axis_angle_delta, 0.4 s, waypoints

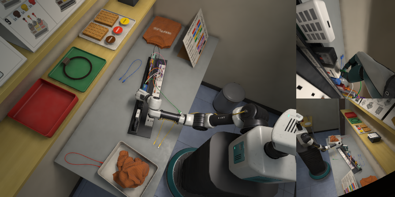R 603 -404 124, 2 -70 -72, 100 0 3, 0, tips 17 37 125, 17 54 126, 7 45 63, -10 43 56, -22 42 51. Base. Camera 470 241 1352, 6 -45 -89, -98 -17 2

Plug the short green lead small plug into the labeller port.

position: -0.1 0.3 -0.5; rotation: -1.00 0.04 0.00 5.1; thumb: 0.3 2.1 -0.8; index: 0.4 -2.1 -0.9; middle: 0.0 0.0 0.0; ring: 0.0 0.0 0.0; little: 0.0 0.0 0.0
base: 0.0 0.0 0.0
